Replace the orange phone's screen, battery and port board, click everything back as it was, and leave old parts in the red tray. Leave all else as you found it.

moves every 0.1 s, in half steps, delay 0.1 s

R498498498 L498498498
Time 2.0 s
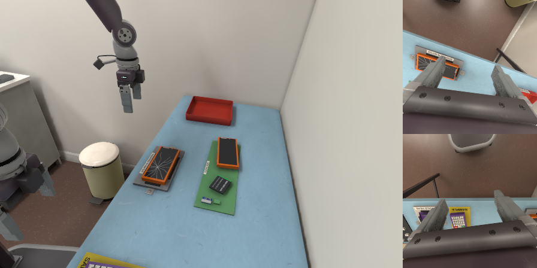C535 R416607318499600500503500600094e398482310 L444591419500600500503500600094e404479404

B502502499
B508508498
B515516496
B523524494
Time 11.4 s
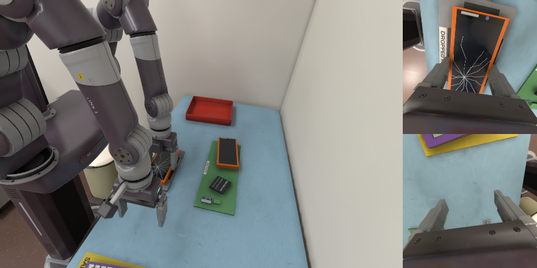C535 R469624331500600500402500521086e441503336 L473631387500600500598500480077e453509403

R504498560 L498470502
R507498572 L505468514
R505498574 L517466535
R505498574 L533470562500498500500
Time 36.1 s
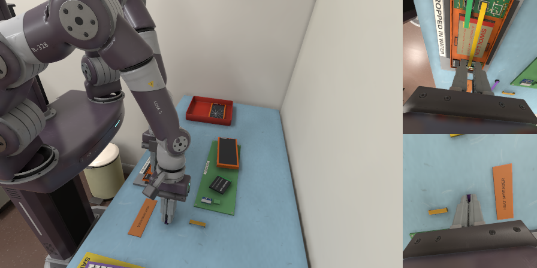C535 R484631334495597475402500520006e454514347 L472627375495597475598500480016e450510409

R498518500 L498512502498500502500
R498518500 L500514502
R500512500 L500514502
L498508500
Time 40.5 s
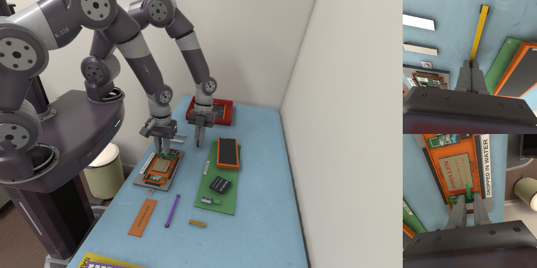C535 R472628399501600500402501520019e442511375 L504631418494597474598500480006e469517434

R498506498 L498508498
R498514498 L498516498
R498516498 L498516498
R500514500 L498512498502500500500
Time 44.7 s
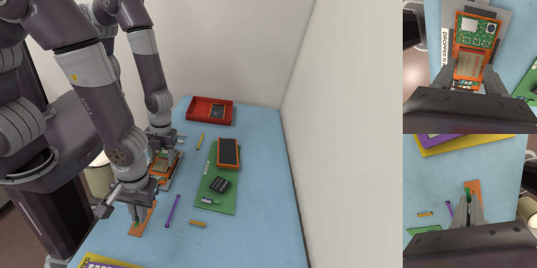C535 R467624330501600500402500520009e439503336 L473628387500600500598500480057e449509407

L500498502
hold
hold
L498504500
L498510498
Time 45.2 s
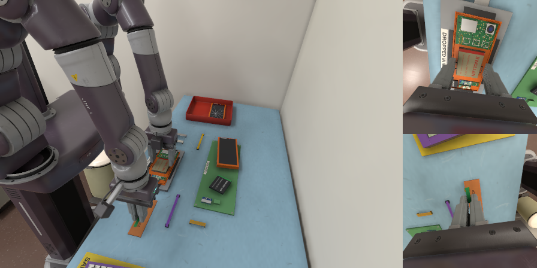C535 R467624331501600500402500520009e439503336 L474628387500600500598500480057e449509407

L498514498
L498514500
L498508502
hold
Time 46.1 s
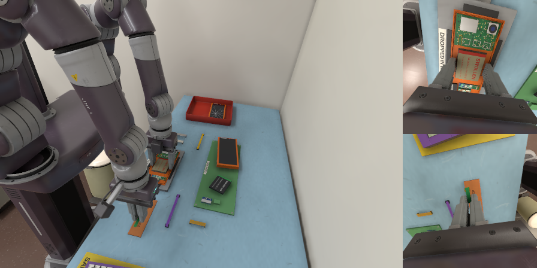C535 R467624331501600500402500520009e439503336 L473631387500600500598500480055e451511405

L500498500500500498490
L500494500500500498490
L500486500500500500490
L500476500
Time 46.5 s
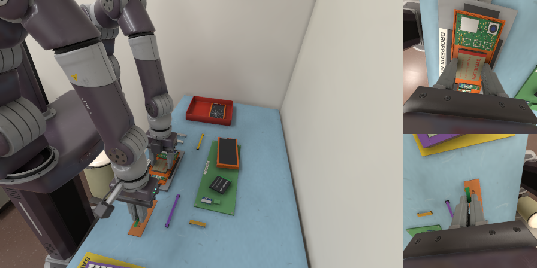C535 R467624331501600500402500520009e439503336 L473631387500600500598501480049e451511405

L498470502
L501468516
L511464537
L521468567
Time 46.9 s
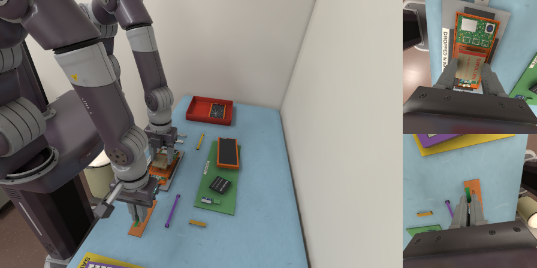C535 R467624331501600501402500520009e439503336 L474626388500600500598500480049e448507409

L531476594500498500500
L534486610
L536494616502498498500
L536498616
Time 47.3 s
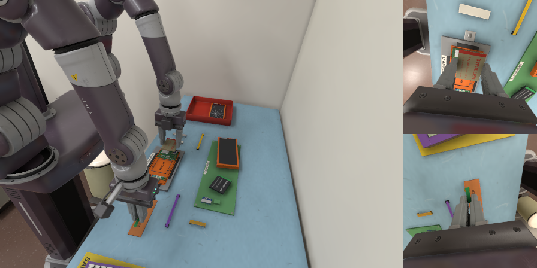C535 R467624331501600501402500520009e439503336 L480620406499600499598500481049e449503421

L537498618504498500500
L536500616504498500500
L536500616
L536500616502498498500
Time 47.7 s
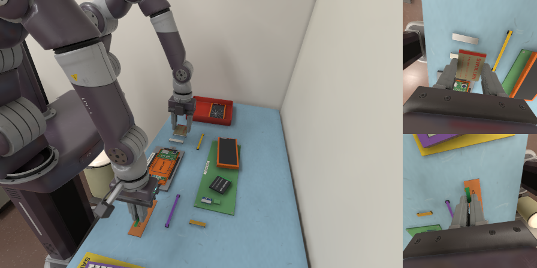C535 R467624331501600501402500520009e439503336 L488620430499600499598500482049e453503433

L536498616
R498498500 L537498618504498500500
L536498616
L536500614504498500500
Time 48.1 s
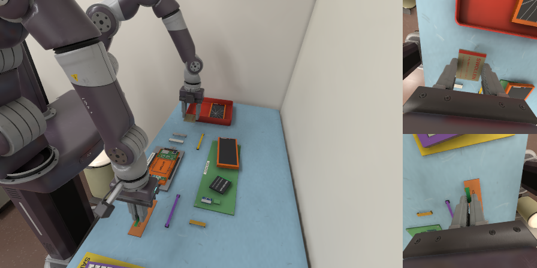C535 R467624331501600500402500520009e439503336 L496620455500600499599500483049e457506446

L536504612
L529506594502498500500
L521506571
L511504539
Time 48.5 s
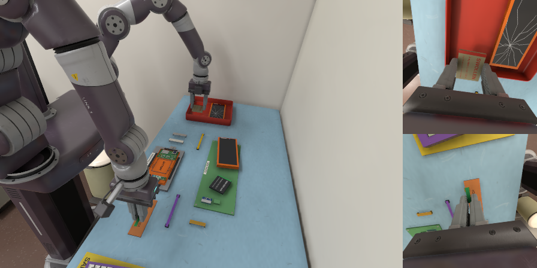C535 R467624331501600500402500520009e439503336 L503621478499600499599501485049e462512458

L505500516
hold
hold
hold
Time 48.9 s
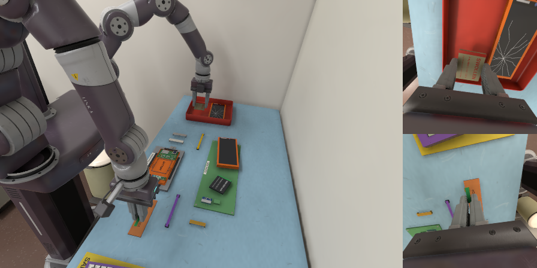C535 R467624331501600500402500520009e439503336 L505622483499600500599501485049e463513461

hold
hold
L498498498
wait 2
L498498498
hold
L498500498
L498520498500498498500
L498540498
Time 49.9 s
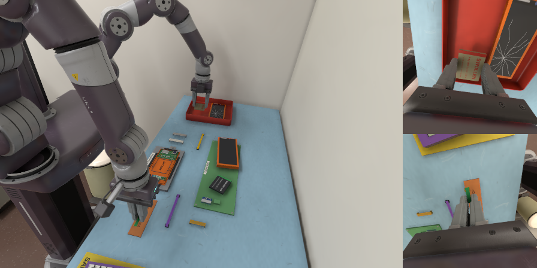C535 R467624331501600500402500520009e439503336 L505622483499600500599501485049e463514461

L498544498
L498540498
L498528498
L498516500
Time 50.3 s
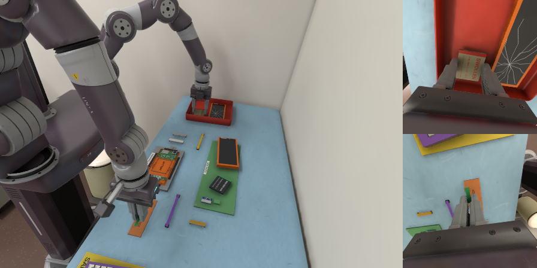C535 R467624331501600500402500520009e439503336 L505631483500600500599500486049e467519463

L498506498
hold
hold
L498498500
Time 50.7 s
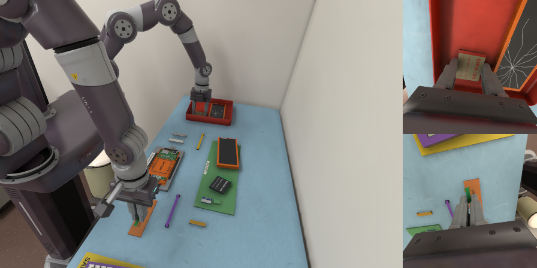C535 R467624331501600500402500520009e439503336 L505633483500600500599500486049e468520463

hold
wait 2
L498498498500500500510
hold
hold
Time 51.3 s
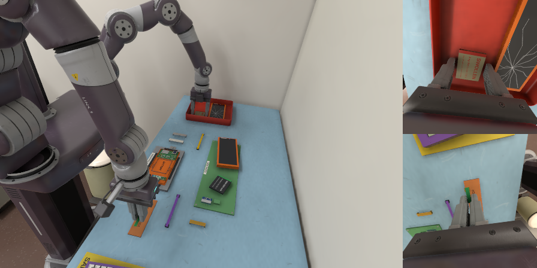C535 R467624331501600500402500520009e439503336 L505633483500600500599500486059e468520463

L498486500
L498470500
L498452498
L498440496500500500504
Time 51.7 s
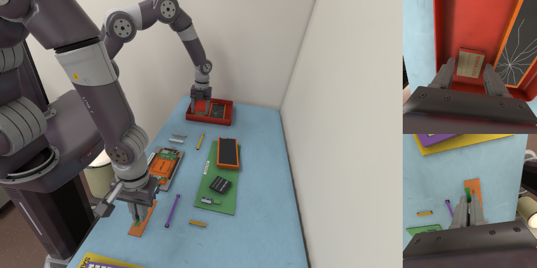C535 R467624331500600500402500520009e439503336 L505630483500600500599500486059e467518463

L500450478500502500500
L505472454500504500500
L512488423500508500500
L517492397500510500500
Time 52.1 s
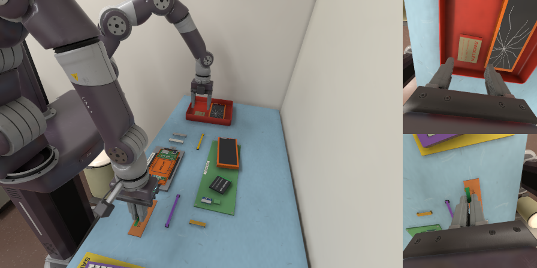C535 R467624331501600500402500520009e439503336 L506621476500600500599500484063e463512458

L515494381500512500500
L515496377498512500500
L515498379498512500500
L517500380498512500500
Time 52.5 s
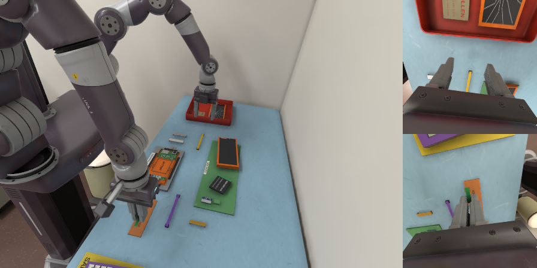C535 R467624331501600500402500520009e439503336 L510620451500600501597500475063e465510445

L517500380498514500500
L517500378498512500500
L517498378498512500500
L517500378498512500500
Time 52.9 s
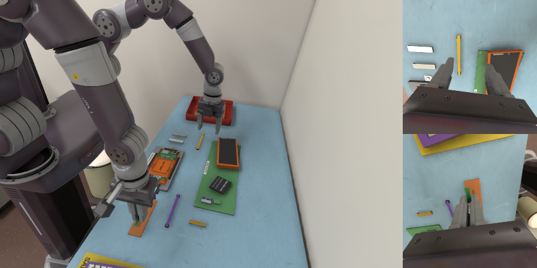C535 R467624331501600500402500520009e439503336 L514620425500600501594501466063e467512432

L517498378498512500500
L517500380498512500500
L517500380496512498500
L517500378496514498500
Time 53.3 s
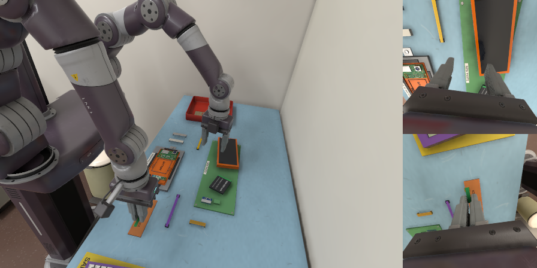C535 R467624331501600500402501520009e439503336 L518620399499600501591501458063e469516418

L518508382498512500500
L516520387498512500500
L513532409498510498500
L509538437498506498500
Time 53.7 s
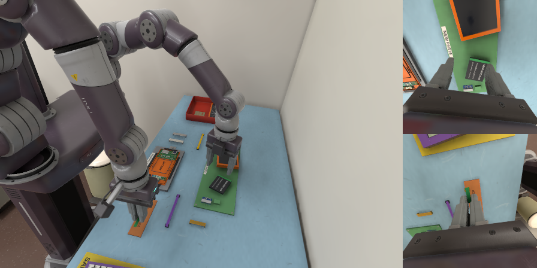C535 R467624331501600500402501520009e439503336 L522623375499600501586501450063e472526404

L506528468
L501512490
hold
hold
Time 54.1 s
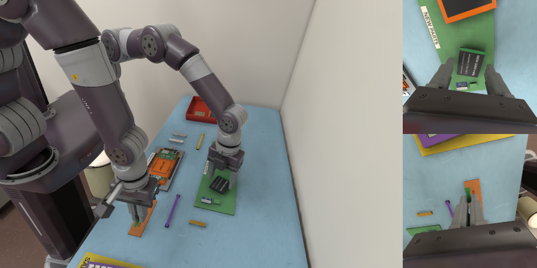C535 R467624331501600500402500520009e439503336 L523628369500600501586501448063e474533399

hold
hold
L500500504
hold
L498498504
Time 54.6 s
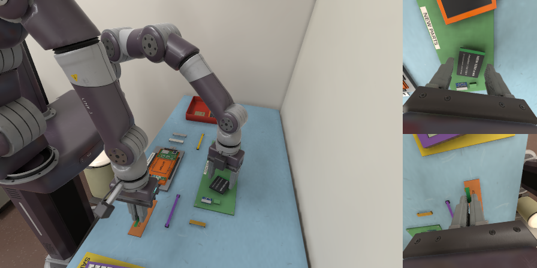C535 R467624331501600500402500520009e439503336 L524628369500600500586500448063e474533399

hold
hold
L498502500500502500500
L498508498
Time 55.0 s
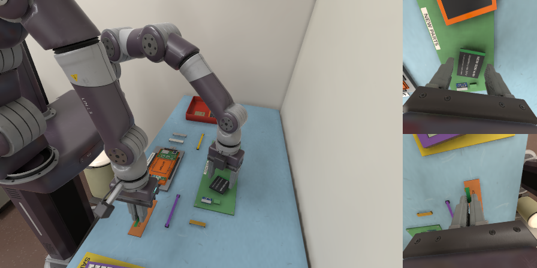C535 R467624331501600500402500520009e439503336 L524628369500600500586500448063e474533399

L498512498
L498514500
hold
hold
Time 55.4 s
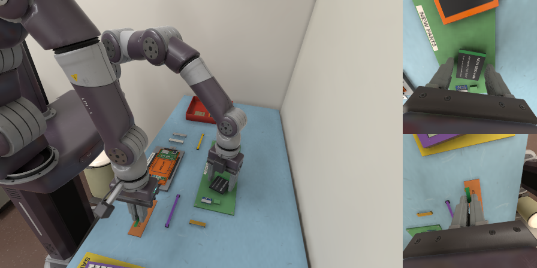C535 R467624331501600500402500520009e439503336 L523631369500600500585501448063e475535398

hold
hold
L500498502500500500460
L500498502500500500460
L498498502500500500460
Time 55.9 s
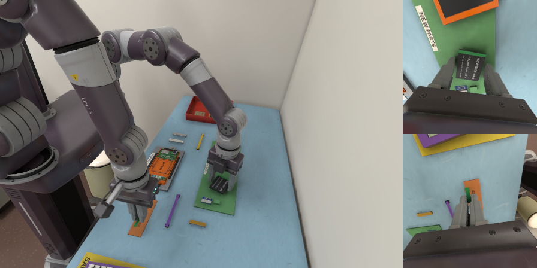C535 R467624331501600500402500520009e439503336 L524631369500600500585501448049e475535398

L498498502500500500490
L498488500500500500490
L498470500500500500490
L484464507500498500500
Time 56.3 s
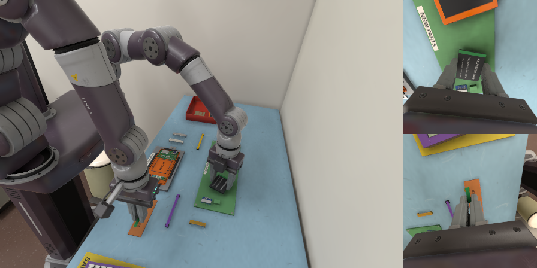C535 R467624331501600500402500520009e439503336 L524630369500600500585501448049e475535399

L461472517500492500500
L430480527500486500500
L400486537500480500500
L381492545500478500500
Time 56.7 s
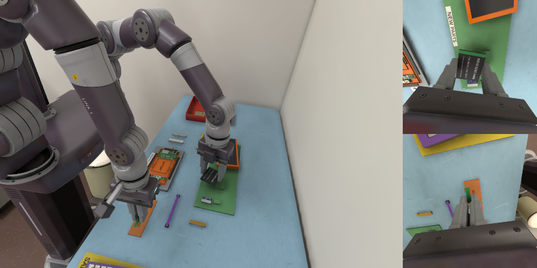C535 R467624331500600501402500520009e439503336 L513625373500600500589500454049e469525401

L375496547500476502500
L377502547500476502500
L383508545500476502500
L401512539500480502500
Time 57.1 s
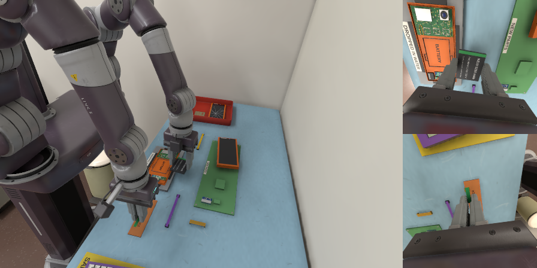C535 R467624331500600501402500520009e439503336 L487625382501600500596499471049e455512406

L426518529502486504500
L455516517502492502500
L480508507
hold
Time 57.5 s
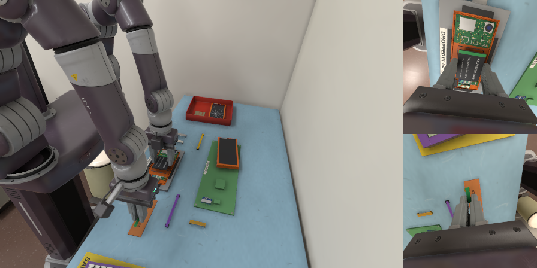C535 R467624331501600500402500520009e439503336 L474628387500600501598500479049e449509407

hold
hold
L498504500498498500500
L498510498
L500512500
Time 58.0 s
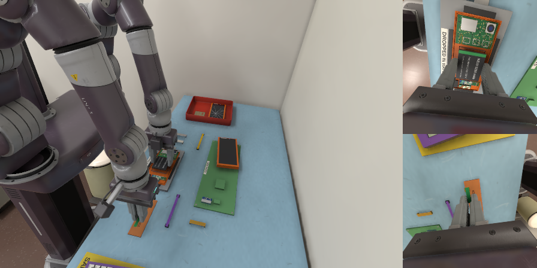C535 R467624331501600500402500520009e439503336 L473629387500600500598500480049e449509407

L500514500
L498518500
L498518500
L498522500
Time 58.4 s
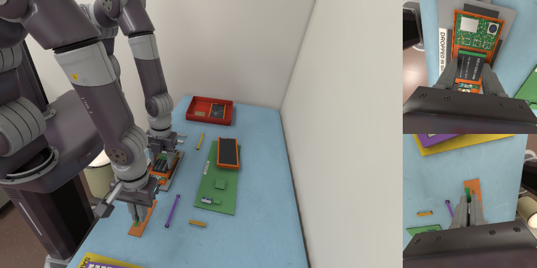C535 R467624331501600500402501520009e439503336 L473631387500600500598500480049e450511406

hold
L500512500
L500502500
L500500500
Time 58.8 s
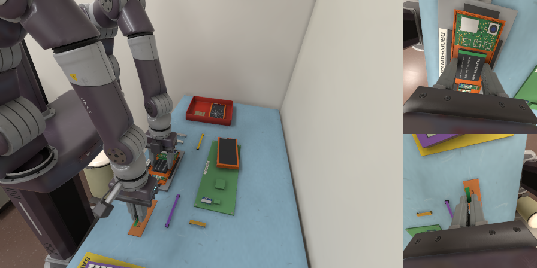C535 R467624331501600500402501520009e439503336 L473631387500600500598500480049e451511406

hold
hold
hold
L500500500500500502510
L500500500500500502508
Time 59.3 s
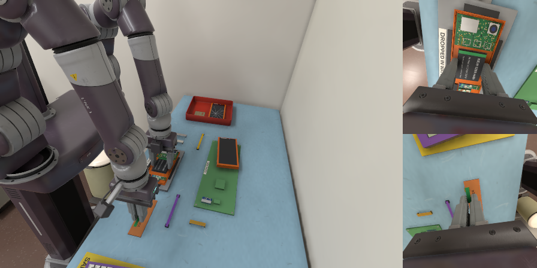C535 R467624331501600500402501520009e439503336 L473631387500600500598500480049e450511406

hold
hold
L498496500
L498480500
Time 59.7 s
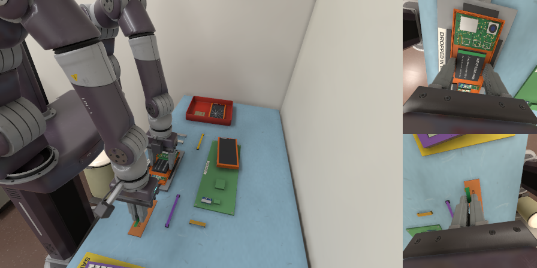C535 R467624331501600500402500520009e439503336 L474632387500600500598500480057e451511406

L498464500500498500460
L496472496500486500500
L495486490500470500500
L495494484500450500500
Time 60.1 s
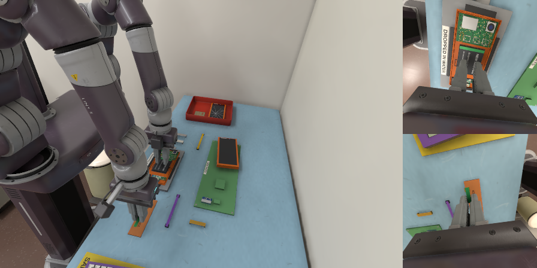C535 R467624331501600500402500520009e439503336 L473627386500600500599500485017e448508408

L494494478500434500500
L492494475500430500500
L492494475500428500500
L492496476500428500500
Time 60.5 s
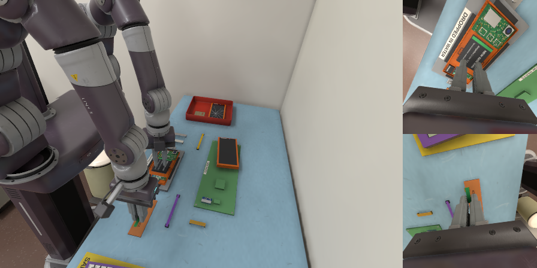C535 R467624331501600500402500520009e439503336 L472625382500600500596500528017e447508406

L494500476498428498500
L492504476498430498500
L492506476500430500500
L492508476500430500500
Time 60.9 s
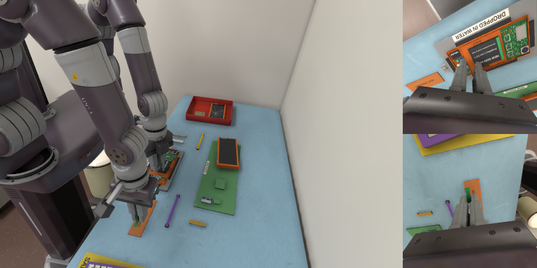C535 R467624331501600500402500520009e439503336 L471626377501600500568500573017e446509403

L494510478498434500500
L495508484498450500500
L495506490500466500500
L496502496500482500500
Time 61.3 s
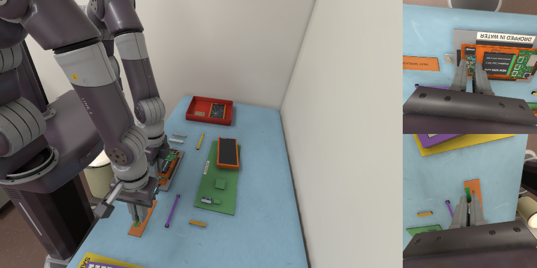C535 R467624331501600500402500520009e439503336 L470628372500600500528500596017e446511399

hold
hold
hold
L498504500
L498510500498502502500
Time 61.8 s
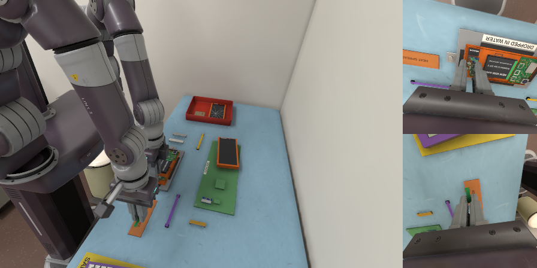C535 R467624331501600500402500520009e439503336 L470628371500600500520500598017e446512398

L498514500
L500514500
hold
L498500502
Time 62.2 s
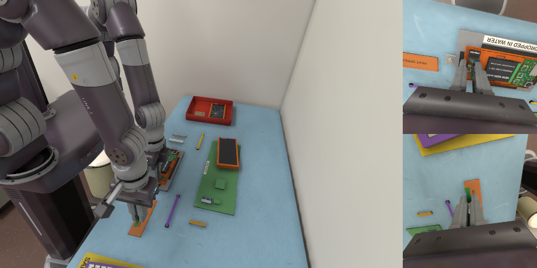C535 R467624331501600500402500520009e439503336 L470631371499600500521500598017e447514397

hold
hold
L498500502500500500483
hold
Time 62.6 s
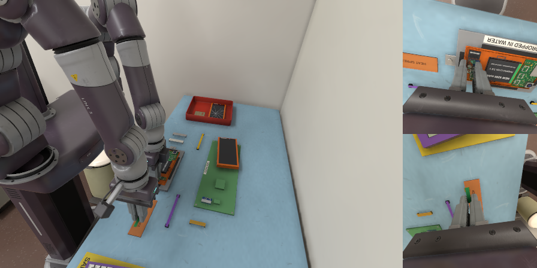C535 R467624331501600500402500520009e439503336 L470631371499600500521500598015e448514397

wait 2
L498498502
L498492502
L498482502
L498470502
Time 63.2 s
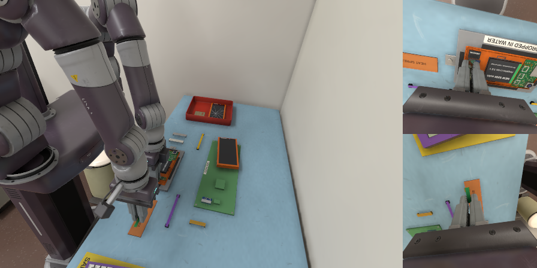C535 R467624331500600501402500520009e439503336 L470631371499600500521500598009e447514397

R498498504 L500466506
R499498514 L506466528500508500500
R500498530 L514466553500518500500
R501498548 L524472586500528500500
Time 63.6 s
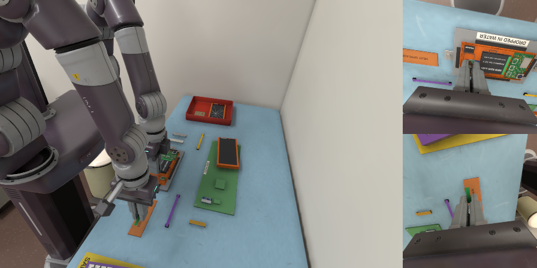C535 R467624332501600500402500521009e439503336 L471624375499600499525501597009e445509402

R502498560 L532482612502536498500
R503498566 L533492622502540498500
R503498566 L533496622502540500500
R503498566 L533498624504540500500
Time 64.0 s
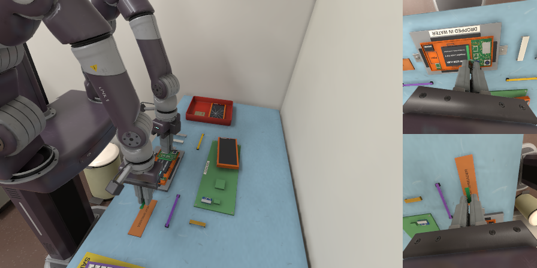C535 R468624345501600500402501520009e440503343 L477621398499600498550502587009e447504415

R503498566 L533500624504542498500
R503498566 L533500624502542498500
R503498566 L533500626504542500500
R503498566 L533498626504542500500
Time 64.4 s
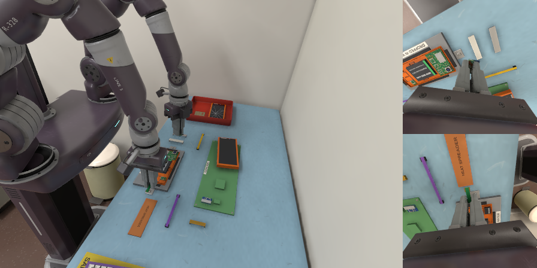C535 R469624359501600499402501520009e440504351 L485620424499600498574502567009e450503429

R503498564 L535498622504540498500
R503498564 L535498622504540498500
R503498564 L533500624504542500500
R503498564 L533500626502542500500
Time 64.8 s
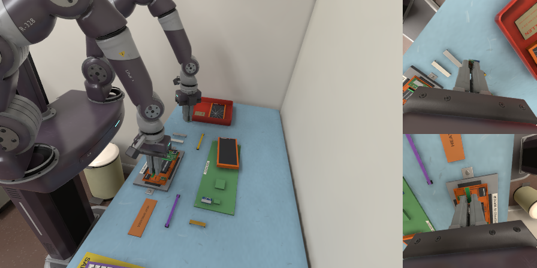C535 R470624373501600499402501520009e440505359 L492620450499600499591501542009e454504442

R503498566 L535498624502542498500
R501500564 L533498624504540498500
R502502562 L533498622504540498500
R502508560 L533500618502540500500
